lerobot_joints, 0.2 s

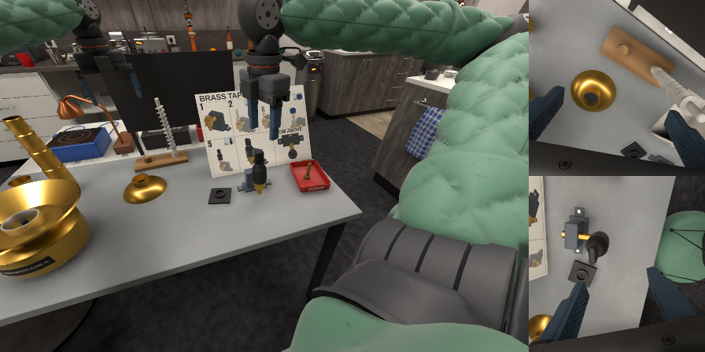R joints -25 109 53 137 120 -94 151, 458 -334 271, 0 0 -100, -100 1 0, 64. L joints 107 8 -91 63 104 -98 56, 901 -112 281, 0 0 -100, 0 -100 0, 110. Torso joints 465. Camera 127 -60 475, 60 -50 -63, -64 -77 0
{"right_j1.pos": -24.9, "right_j2.pos": 108.7, "right_j3.pos": 52.5, "right_j4.pos": 137.2, "right_j5.pos": 120.3, "right_j6.pos": -94.3, "right_j7.pos": 151.0, "right_grip.pos": 59, "left_j1.pos": 107.2, "left_j2.pos": 8.1, "left_j3.pos": -91.2, "left_j4.pos": 63.4, "left_j5.pos": 104.4, "left_j6.pos": -98.3, "left_j7.pos": 56.3, "left_grip.pos": 100, "t1.pos": 465.0}

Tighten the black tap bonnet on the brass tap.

{"done": true}
